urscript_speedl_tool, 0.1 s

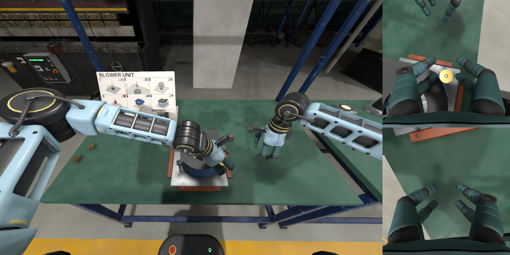R 288 441 294, 0 100 -1, 17 0 99, 35, tips 19 -25 131, 19 26 131, -19 27 131, -19 -26 131. L 128 427 242, 63 76 12, 19 0 -98, 37, tips 18 27 131, 19 -27 131, -19 -27 131, -19 27 131. Base. Head 0 46. Camera 550, 0 72 70, 100 0 0

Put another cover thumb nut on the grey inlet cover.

speedl(in_tool([0.000, 0.000, 0.000, 0.00, 0.00, 0.00]), a=5) # right
rq_move(174) # right
set_thumb([0.000, 0.000, 0.000]) # right
set_index([0.000, 0.000, 0.000]) # right
set_middle([0.000, 0.000, 0.000]) # right
set_ring([0.000, 0.000, 0.000]) # right
speedl(in_tool([0.073, 0.008, -0.088, 0.00, 0.00, 0.00]), a=5) # left
rq_move(169) # left
set_thumb([0.000, 0.000, 0.000]) # left
set_index([0.000, 0.000, 0.000]) # left
set_middle([0.000, 0.000, 0.000]) # left
set_ring([0.000, 0.000, 0.000]) # left
set_base([0.000, 0.000, 0.00])
set_head([0.00, 0.00])
